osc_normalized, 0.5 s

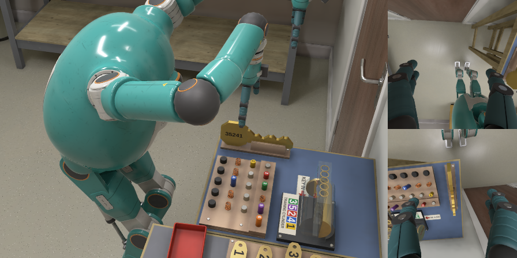R 396 -97 142, 1 1 -100, 4 100 1, 126, tips 0 -75 146, 12 74 147, -12 74 147. L 495 223 203, 0 0 -100, 0 -100 0, 126, tips 0 75 145, 12 -74 147, -12 -74 147. Base. Camera 492 -1180 974, -17 74 -65, 98 22 0

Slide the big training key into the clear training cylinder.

[-0.009, 0.016, -0.033, -0.014, 0.011, 0.064, -1.00, 0.000, 0.000, 0.000, 0.000, 0.000, 0.000, 0.000, 0.000, 0.000, 0.000, 0.000, 0.000, 0.000, 0.000, 0.000, -1.00, 0.000, 0.000, 0.000, 0.000, 0.000, 0.000, 0.000, 0.000, 0.000, 0.000, 0.000, 0.000]
